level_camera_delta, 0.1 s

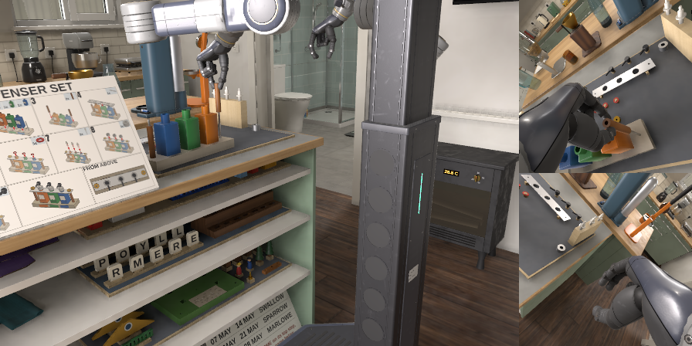R 219 101 1599, 0 100 0, -87 0 49, 34, tips 15 22 124, 24 72 126, 6 71 125, -10 40 66, -21 39 59. L -136 162 1344, 0 100 0, 83 0 -56, 4, tips 15 -33 124, 16 -57 125, 6 -45 63, -10 -42 56, -22 -42 51. Base. Camera 1247, -1 32 95, 100 3 0

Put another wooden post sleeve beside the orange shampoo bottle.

R500500500500500500501t500500500i500500500m500500500r500500500l500500499 L500508501501500499496t502487496i502512495m500500500r500500500l500500500 B500500500
